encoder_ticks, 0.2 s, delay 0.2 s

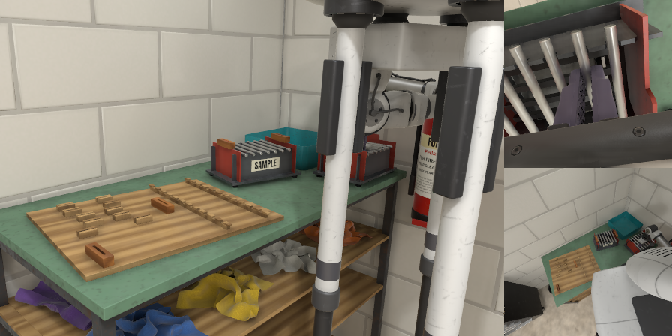R joints 102 90 -84 116 93 -95 -6, 555 -306 108, 0 0 -100, -35 94 0, 9. Torso joints 690. Base. Camera -523 687 413, 85 -46 -26, -47 -88 2
3210,3074,1094,3370,3104,963,1978,9,690,0,0,2048

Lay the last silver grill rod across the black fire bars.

3210,3073,1093,3370,3103,963,1978,24,690,0,0,2048
